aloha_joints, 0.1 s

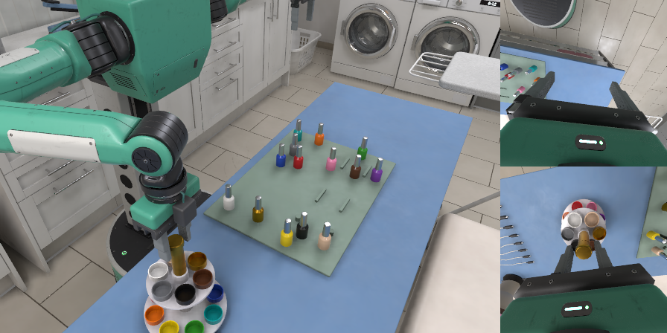R joints 114 74 -113 97 -84 90 -158, 545 -512 212, 0 0 -100, 0 100 0, 42. L joints 107 91 -78 133 110 -111 45, 338 421 310, 1 0 -100, 0 100 0, 110. Torso joints 612. Base. Camera 881 -823 721, -41 68 -61, 85 52 1
[1.866, 1.595, -1.361, 2.317, 1.915, -1.935, 0.784, 1.00, 1.996, 1.292, -1.966, 1.690, -1.458, 1.566, -2.764, 0.38, 0.612, 0.000, 0.000, 0.000]

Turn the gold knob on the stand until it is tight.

[1.866, 1.595, -1.361, 2.317, 1.915, -1.935, 0.784, 1.00, 1.996, 1.292, -1.966, 1.691, -1.457, 1.568, -2.763, 0.02, 0.612, 0.000, 0.000, 0.000]
